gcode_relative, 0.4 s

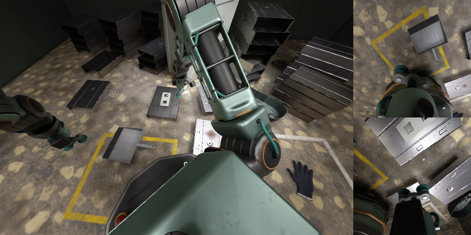R 518 -410 267, 0 -1 -100, 40 -92 0, 40. L 469 140 395, 0 -1 -100, 0 -100 1, 40. Camera 105 -45 812, 43 -35 -83, -63 -78 0

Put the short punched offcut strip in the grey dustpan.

T1 G91 G1 X82.1 Y8.0 Z-39.4 A-0.1 B0.0 C11.2 S40.0
T2 G91 G1 X6.5 Y97.2 Z-0.4
